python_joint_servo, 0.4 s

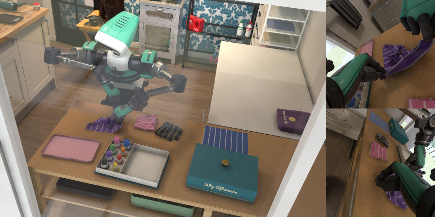R joints 132 31 -96 116 94 -52 25, 457 78 870, 0 0 -100, 44 90 0, 0, tips 16 41 125, 24 47 124, 8 51 126, -10 43 56, -22 42 51. L joints 114 51 -81 85 116 -69 -39, 623 161 870, 1 -7 -100, -34 94 -7, 0, tips 13 -44 125, 25 -47 125, 4 -49 127, -10 -43 56, -22 -42 51. Torso joints 86. Base. Camera 1950 592 1993, -80 -12 -59, -19 98 7
right.servo_j([2.311, 0.541, -1.670, 2.024, 1.644, -0.913, 0.435])
right.gripper.move(0.000)
right.move_thumb(0.016, 0.041, 0.125)
right.move_index(0.024, 0.047, 0.124)
right.move_middle(0.008, 0.051, 0.126)
right.move_ring(-0.010, 0.043, 0.056)
right.move_little(-0.022, 0.042, 0.051)
left.servo_j([1.988, 0.896, -1.417, 1.480, 2.028, -1.204, -0.673])
left.gripper.move(0.000)
left.move_thumb(0.013, -0.044, 0.125)
left.move_index(0.025, -0.047, 0.125)
left.move_middle(0.004, -0.049, 0.127)
left.move_ring(-0.010, -0.043, 0.056)
left.move_little(-0.022, -0.042, 0.051)
torso.move(0.086)
base.move(0.000, 0.000, 0.000)

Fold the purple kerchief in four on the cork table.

right.servo_j([2.347, 0.630, -1.656, 2.031, 1.667, -0.976, 0.463])
right.move_thumb(0.017, 0.065, 0.116)
right.move_index(0.021, 0.040, 0.121)
right.move_middle(0.006, 0.040, 0.120)
left.servo_j([2.082, 0.842, -1.451, 1.455, 1.985, -1.237, -0.540])
left.move_thumb(0.017, -0.067, 0.116)
left.move_index(0.021, -0.038, 0.121)
left.move_middle(0.005, -0.037, 0.119)
left.move_ring(-0.010, -0.044, 0.055)
left.move_little(-0.021, -0.042, 0.051)
